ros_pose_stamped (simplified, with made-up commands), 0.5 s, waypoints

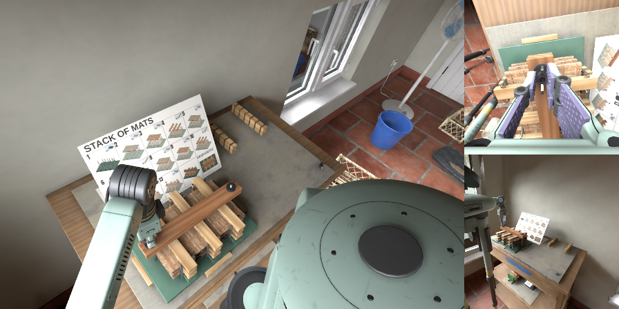R 521 -71 191, 0 0 -100, 79 -62 0, 15. Base. Camera 294 171 891, 13 -64 -76, -94 -31 11
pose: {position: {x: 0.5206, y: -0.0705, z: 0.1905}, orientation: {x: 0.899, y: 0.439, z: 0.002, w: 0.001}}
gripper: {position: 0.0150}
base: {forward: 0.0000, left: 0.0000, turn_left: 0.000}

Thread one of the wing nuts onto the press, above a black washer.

pose: {position: {x: 0.5222, y: -0.0712, z: 0.1884}, orientation: {x: 0.991, y: -0.135, z: 0.000, w: 0.001}}
gripper: {position: 0.0000}
base: {forward: -0.0003, left: -0.0004, turn_left: -0.001}
